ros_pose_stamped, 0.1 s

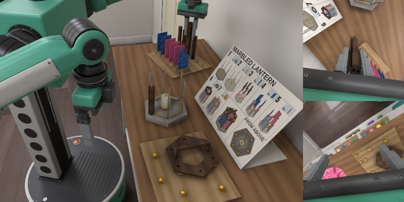R 400 -417 323, 0 0 -100, 0 100 0, 110. L 578 188 305, 0 0 -100, -97 24 0, 22. Base. Camera 599 -825 740, -14 77 -63, 98 18 1
right_pose: {position: {x: 0.4003, y: -0.4172, z: 0.3227}, orientation: {x: 0.000, y: -1.000, z: 0.000, w: 0.001}}
right_gripper: {position: 0.1100}
left_pose: {position: {x: 0.5783, y: 0.1881, z: 0.3050}, orientation: {x: -0.617, y: 0.787, z: 0.002, w: 0.001}}
left_gripper: {position: 0.0216}
base: {forward: 0.0000, left: 0.0000, turn_left: 0.000}

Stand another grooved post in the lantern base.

right_pose: {position: {x: 0.4002, y: -0.4173, z: 0.3222}, orientation: {x: 0.000, y: -1.000, z: 0.000, w: 0.001}}
left_pose: {position: {x: 0.5677, y: 0.1351, z: 0.3112}, orientation: {x: -0.615, y: 0.788, z: 0.001, w: 0.001}}
left_gripper: {position: 0.0000}
